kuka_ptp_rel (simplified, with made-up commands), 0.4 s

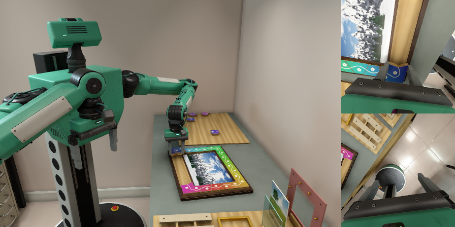R joints 85 49 -58 123 -77 115 -104, 447 -225 293, 0 -1 -100, 0 -100 1, 110. L joints 56 70 -75 139 70 -88 24, 359 283 42, 0 0 -100, -70 -72 0, 50. Torso joints 557. Base. Camera 981 -581 638, -57 75 -35, 80 60 -1

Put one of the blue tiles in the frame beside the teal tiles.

L: PTP_REL {A1 -1.11, A2 -0.15, A3 -0.63, A4 -0.75, A5 -1.50, A6 0.99, A7 -0.37}
L: GRIP(40.2)
